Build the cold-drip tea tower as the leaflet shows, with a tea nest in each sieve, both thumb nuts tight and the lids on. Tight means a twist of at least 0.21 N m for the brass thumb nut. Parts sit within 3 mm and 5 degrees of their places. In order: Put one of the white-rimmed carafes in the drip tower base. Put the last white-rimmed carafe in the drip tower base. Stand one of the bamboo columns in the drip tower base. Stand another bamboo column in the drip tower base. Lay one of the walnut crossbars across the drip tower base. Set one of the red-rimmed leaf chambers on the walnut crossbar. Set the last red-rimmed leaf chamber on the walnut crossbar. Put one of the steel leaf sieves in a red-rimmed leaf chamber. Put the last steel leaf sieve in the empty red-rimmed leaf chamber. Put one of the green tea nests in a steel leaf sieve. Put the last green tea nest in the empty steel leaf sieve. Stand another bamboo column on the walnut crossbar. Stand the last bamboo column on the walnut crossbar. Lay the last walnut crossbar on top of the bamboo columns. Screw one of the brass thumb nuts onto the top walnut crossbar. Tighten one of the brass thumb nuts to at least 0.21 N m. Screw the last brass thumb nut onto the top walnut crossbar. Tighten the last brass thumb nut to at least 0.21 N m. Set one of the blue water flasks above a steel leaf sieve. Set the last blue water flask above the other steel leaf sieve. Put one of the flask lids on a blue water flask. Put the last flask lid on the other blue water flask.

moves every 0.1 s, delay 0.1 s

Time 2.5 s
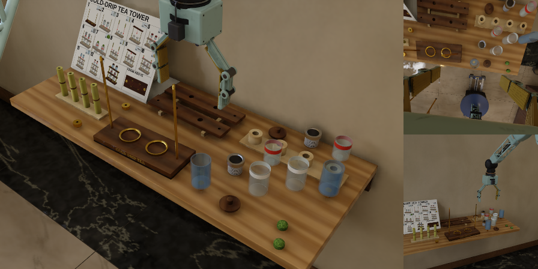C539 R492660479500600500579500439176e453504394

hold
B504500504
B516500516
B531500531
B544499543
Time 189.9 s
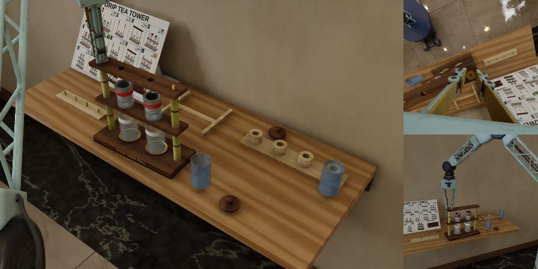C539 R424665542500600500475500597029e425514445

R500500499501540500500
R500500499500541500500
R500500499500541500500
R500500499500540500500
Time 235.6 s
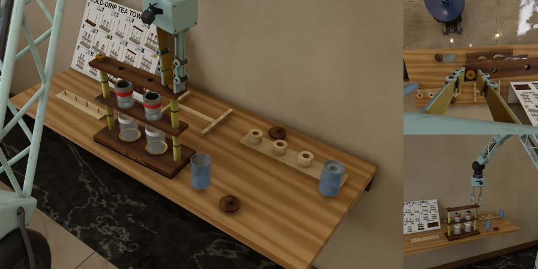C539 R479665504500600500433500574039e456497423

R500500501500501500479
hold
R500500500
hold
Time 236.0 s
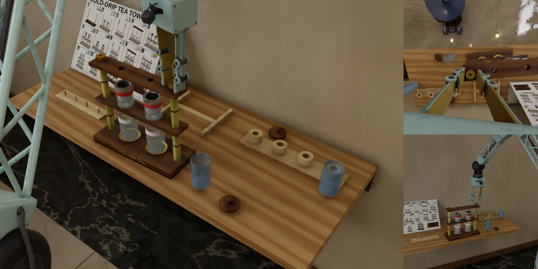C539 R479665504500600500434500575039e456498423

hold
hold
hold
hold
hold
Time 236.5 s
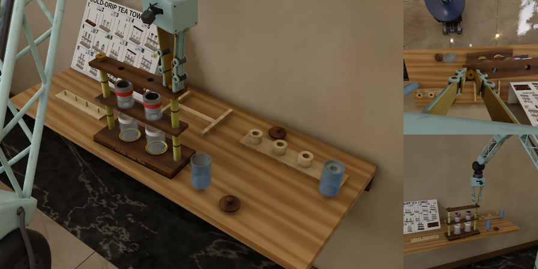C539 R479665504500600500434500575027e456497423

hold
R500500500500517500500
R500500500500534500500
R500500500500540500500
R500500500500540500500
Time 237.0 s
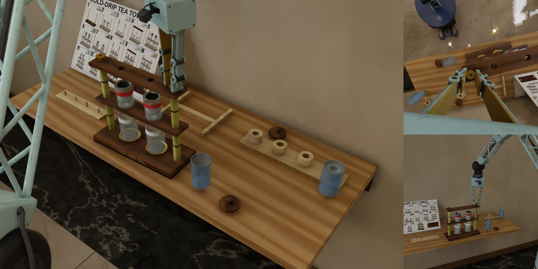C539 R479665504500600500461500592027e456497423

R500500500500541500500
R500500500500540500500
R500500500500540500500
R500500500500540500500
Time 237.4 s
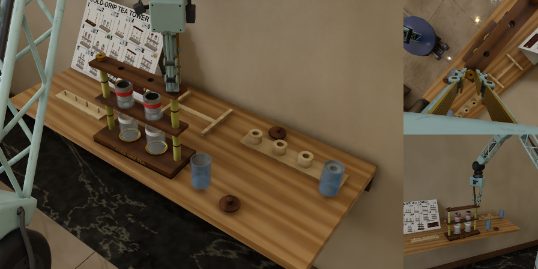C539 R479665504500600500521500598027e456497423

R500500500500541500500
R500500500500541500500
R500500500500540500500
R500500500500540500500
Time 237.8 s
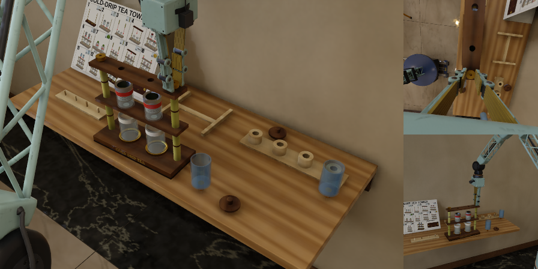C539 R479665504500600500574500567027e456497423

R500500500500540500500
R500500500500541500500
R500500500500541500500
R500500500500540500500
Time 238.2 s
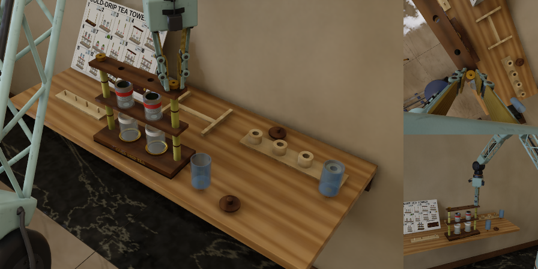C539 R479665504500600500599500512027e456497423

R500500500500540500500
R500500500500540500500
R500500500500541500500
R500500500500541500500
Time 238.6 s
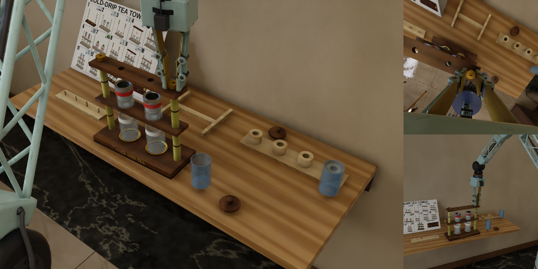C539 R479665504500600500591500459027e456497423

R500500500500540500500
R500500500500540500500
R500500500500540500500
R500500500500540500500
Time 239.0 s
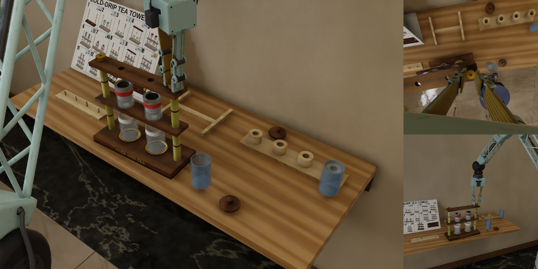C539 R479665504500600500544500410027e456497423

R500500500500540500500
R500500500500541500500
R500500500500541500500
R500500500500540500500
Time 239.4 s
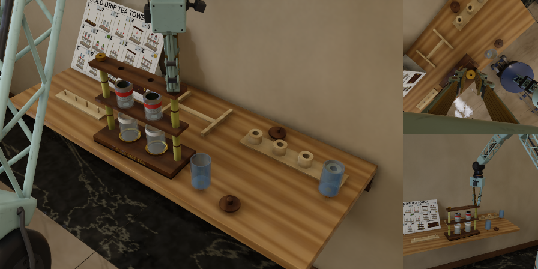C539 R479665504500600500484500401027e456497423

R500500500500540500500
R500500500500541500500
R500500501500541500500
R500500501500540500500
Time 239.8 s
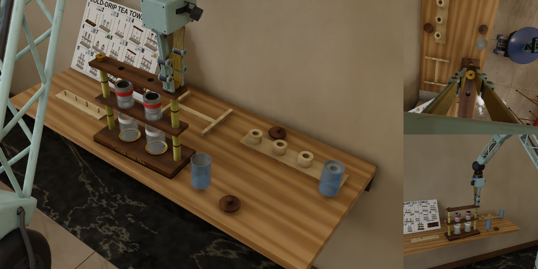C539 R479665504500600500430500429027e456498423

R500500501500540500500
R500500500500540500500
R500500500501540500500
R500500501500534500515
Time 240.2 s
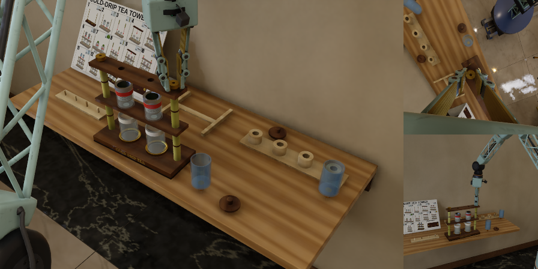C539 R479666504500600500402500482027e456497423

R500500501500519500512
hold
hold
hold
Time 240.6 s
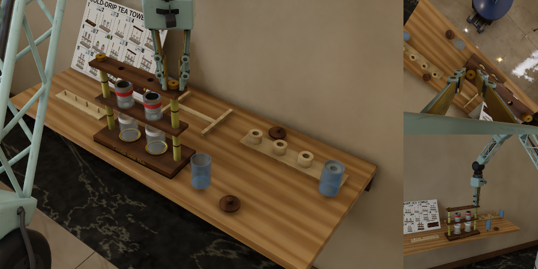C539 R479665504500600500400500507038e456498424

hold
hold
hold
R500500500500483500500
R500500500500466500500
